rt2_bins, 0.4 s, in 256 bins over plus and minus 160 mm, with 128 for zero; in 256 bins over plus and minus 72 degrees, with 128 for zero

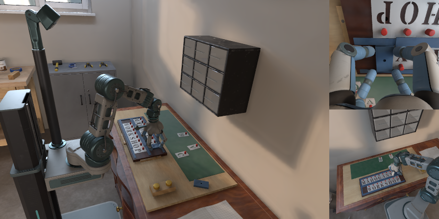R 455 -10 55, 6 3 -100, 69 72 6, 60, tips 0 -40 157, 39 0 157, 0 39 157, -39 0 157. Base. Camera 90 -989 775, 36 83 -43, 93 -37 4

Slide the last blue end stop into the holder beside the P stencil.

0 128 127 132 128 128 128 157 128 129 128 128 128 128 128 126 128 130 128 129 128 128 128
